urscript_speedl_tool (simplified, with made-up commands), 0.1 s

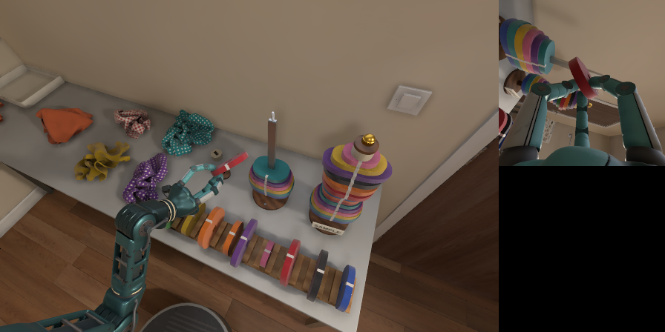R -129 577 374, 70 7 71, 17 -98 -8, 15, tips 0 -13 150, 19 11 152, -11 7 150. Base. Camera 1692, -5 82 57, 100 6 0

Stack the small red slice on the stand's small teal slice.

speedl(in_tool([-0.007, 0.147, 0.104, -0.33, -0.29, 0.55]), a=5)
rq_move(254)
set_thumb([0.000, 0.000, 0.000])
set_index([0.000, 0.000, 0.000])
set_middle([0.000, 0.000, 0.000])
set_base([0.000, 0.000, 0.00])
